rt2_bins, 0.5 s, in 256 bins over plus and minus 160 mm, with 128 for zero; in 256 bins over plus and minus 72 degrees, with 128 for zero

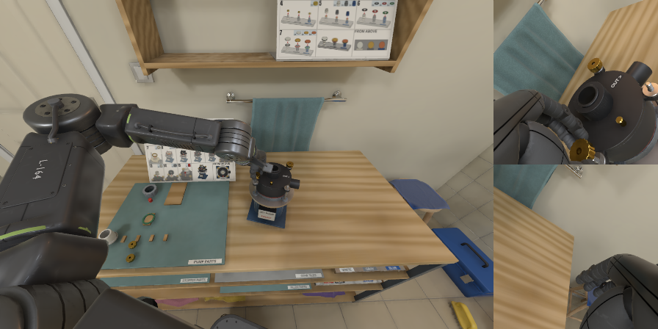R 419 -385 383, 0 0 -100, 100 0 0, 81, tips 13 -10 103, 18 89 104, 3 90 105, -11 90 102, -24 88 86. L 483 107 248, 0 0 -100, -98 18 0, 18, tips 13 -24 104, 20 -54 105, 5 -55 105, -8 -36 47, -18 -35 43. Base. Head 18 42. Camera 132 25 612, 71 23 -67, 31 -95 0

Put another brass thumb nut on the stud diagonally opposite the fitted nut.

0 128 128 128 128 128 128 0 128 128 128 128 128 128 128 128 128 128 128 128 128 128 128 128 128 123 128 128 128 245 128 131 130 128 126 129 129 127 129 128 128 128 128 128 128 128 128 128 128 128
